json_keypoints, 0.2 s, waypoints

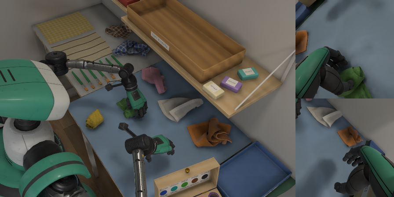R 441 -208 129, 1 0 -100, 99 11 1, 60, tips 15 9 124, 21 84 125, 4 84 125, -13 85 121, -27 87 109. L 516 88 33, -1 23 -97, -4 97 23, 43, tips 15 -18 124, 21 -76 125, 4 -76 125, -12 -76 122, -28 -78 110. Base. Camera 79 -652 1092, 38 54 -75, 82 -57 1
{"right": {"points": [440.4, -207.7, 248.7, 401.4, -212.5, 128.5, 480.8, -203.4, 129.0], "thumb": [15.2, 9.4, 124.3], "index": [21.0, 84.2, 125.2], "middle": [4.0, 84.4, 125.1], "ring": [-12.9, 84.5, 121.2], "little": [-27.2, 87.2, 109.2]}, "left": {"points": [517.2, 61.2, 150.0, 515.1, 118.7, 40.1, 517.4, 57.9, 26.0], "thumb": [14.8, -18.4, 124.0], "index": [20.9, -75.6, 125.0], "middle": [3.8, -76.2, 125.2], "ring": [-12.2, -76.0, 121.8], "little": [-27.6, -78.1, 109.6]}, "base": [0.0, 0.0, 0.000]}

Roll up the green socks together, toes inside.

{"right": {"points": [440.4, -207.8, 248.7, 401.5, -212.4, 128.4, 480.8, -203.4, 128.9], "index": [20.9, 83.9, 125.1], "middle": [4.0, 84.8, 125.1]}, "left": {"points": [518.5, 45.4, 141.7, 515.7, 118.3, 40.9, 518.1, 56.7, 17.8], "thumb": [14.9, -16.4, 124.0], "index": [20.9, -77.2, 125.0], "middle": [3.8, -77.4, 125.2], "ring": [-12.8, -77.7, 121.8], "little": [-27.6, -79.7, 109.5]}, "base": [-0.2, 0.2, 0.000]}
